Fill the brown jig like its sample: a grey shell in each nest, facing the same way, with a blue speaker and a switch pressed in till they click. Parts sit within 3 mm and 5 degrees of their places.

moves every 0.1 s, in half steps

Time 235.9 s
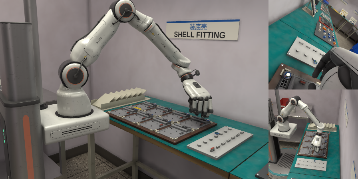C513 R585602537500600500550500413005t525547654i526586655m509562604r486557593l469556584e486476532

R528496436500534500500t500501500i500498500m500500501r500500501l501500500
R528500433500538500500t500498502i499503502
R530498432500538500500t499494503
R529498435499538498500
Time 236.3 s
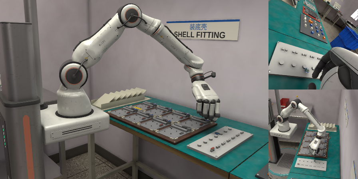C513 R592602523500600501524501403006t525547655i525586656m509562605r486557594l470555584e494481529

R528502436499536498500
R521516450500528500500
R515528465500518500500
R506536482497510500500
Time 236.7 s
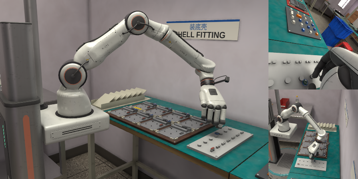C513 R596606513500600501505501400006t524547655i525586656m509562605r486557594l470555585e502489526

R501536494
R498522501
hold
hold
